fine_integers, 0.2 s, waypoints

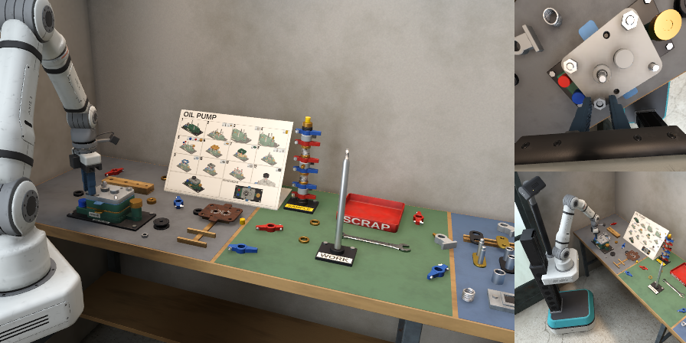R 360 337 899, 0 0 -100, -1 -100 0, 26. Base. Camera -112 -967 1459, 62 70 -35, 76 -65 3
36029,33746,89920,31407,-225,-16,2601,0,0,0

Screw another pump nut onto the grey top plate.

36032,33759,89932,31416,-111,-12,2601,-1,1,0
